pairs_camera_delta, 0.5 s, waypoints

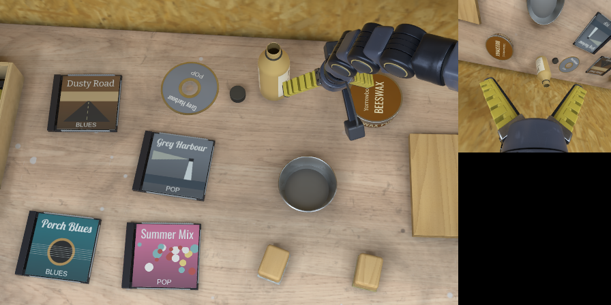R 157 -106 1141, -4 17 99, -99 11 -6, 88. Camera 1310, -7 -34 -94

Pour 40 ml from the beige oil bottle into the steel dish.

position x=-14 y=-5 z=+52 rotation rx=+12.3 ry=-11.3 rz=-12.7 grip=-1
